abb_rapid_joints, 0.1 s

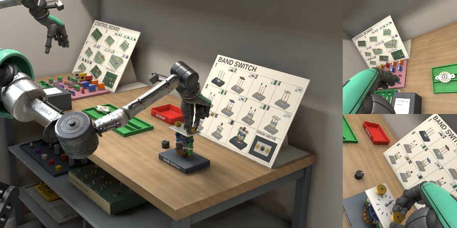R joints -39 62 78 86 89 -83 -32, 317 -673 974, 0 0 -100, 100 1 0, 16, tips 16 32 125, 24 63 125, 6 63 125, -10 41 57, -22 41 52. L joints 121 13 -81 90 -105 95 -105, 506 -67 1127, 0 0 -100, -100 0 0, 96, tips 15 12 123, 21 -106 124, 4 -106 125, -13 -107 122, -28 -104 102. Torso joints 212. Base. Camera -989 -1151 1525, 87 36 -34, 39 -92 1
T_ROB_R: MoveAbsJ [-38.6,61.9,78.2,85.8,88.6,-82.7,-32.4], vmax, fine, tool0;
T_ROB_R: g_MoveTo 16.3;
T_ROB_R: Set_thumb [16.2,31.9,124.5];
T_ROB_R: Set_index [23.9,63.0,125.2];
T_ROB_R: Set_middle [6.4,63.4,125.0];
T_ROB_R: Set_ring [-9.7,40.8,57.2];
T_ROB_R: Set_little [-21.7,40.6,51.9];
T_ROB_L: MoveAbsJ [120.8,12.8,-81.0,89.9,-105.2,95.3,-104.8], vmax, fine, tool0;
T_ROB_L: g_MoveTo 96.0;
T_ROB_L: Set_thumb [15.0,12.0,123.1];
T_ROB_L: Set_index [21.1,-105.7,124.2];
T_ROB_L: Set_middle [3.9,-106.2,125.3];
T_ROB_L: Set_ring [-12.6,-106.9,121.5];
T_ROB_L: Set_little [-28.2,-104.4,102.2];
Set_torso [211.5];
Set_base [0.0,0.0,0.0];

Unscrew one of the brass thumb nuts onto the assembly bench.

T_ROB_R: MoveAbsJ [-43.3,58.1,79.7,98.3,72.8,-77.5,0.8], vmax, fine, tool0;
T_ROB_R: g_MoveTo 18.5;
T_ROB_R: Set_thumb [16.1,30.8,124.5];
T_ROB_R: Set_index [23.9,65.0,125.1];
T_ROB_R: Set_middle [6.3,65.7,124.9];
T_ROB_R: Set_ring [-9.8,40.4,57.8];
T_ROB_R: Set_little [-21.6,40.1,52.6];
Set_base [0.1,-0.2,0.0];
